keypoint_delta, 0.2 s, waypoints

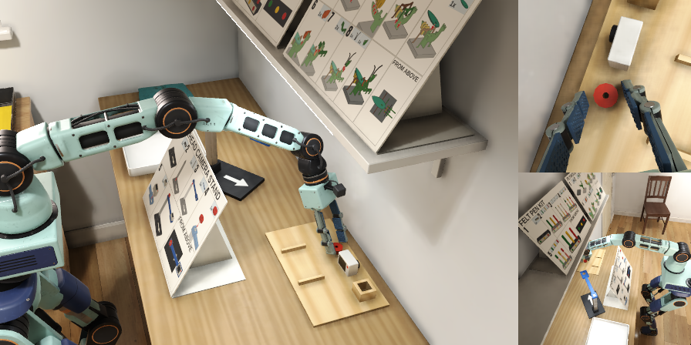R 208 988 1077, 31 92 -25, -61 -1 -80, 50. Base. Camera 1788, 0 58 81, 100 0 0

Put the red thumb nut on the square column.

R502505499500500499501501499 B500500500
